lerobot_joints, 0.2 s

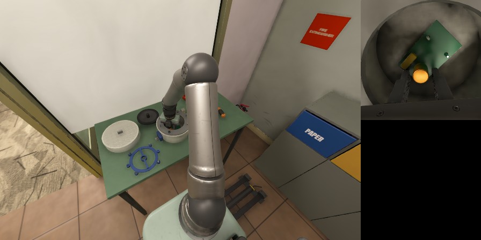R joints 28 36 17 111 -17 35 44, 506 -113 50, 0 0 -100, -69 -73 0, 34. Torso joints 512. Base. Camera 2 110 723, 59 -34 -73, -50 -86 0
{"j1.pos": 27.7, "j2.pos": 36.2, "j3.pos": 17.4, "j4.pos": 111.2, "j5.pos": -17.4, "j6.pos": 35.3, "j7.pos": 44.2, "grip.pos": 31, "t1.pos": 511.6, "forward.pos": 0.0, "left.pos": 0.0, "turn_left.pos": 0.0}

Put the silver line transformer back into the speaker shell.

{"j1.pos": 28.7, "j2.pos": 32.9, "j3.pos": 18.7, "j4.pos": 110.9, "j5.pos": -15.7, "j6.pos": 38.8, "j7.pos": 42.9, "grip.pos": 31, "t1.pos": 511.7, "forward.pos": 0.0, "left.pos": -0.1, "turn_left.pos": 0.0}
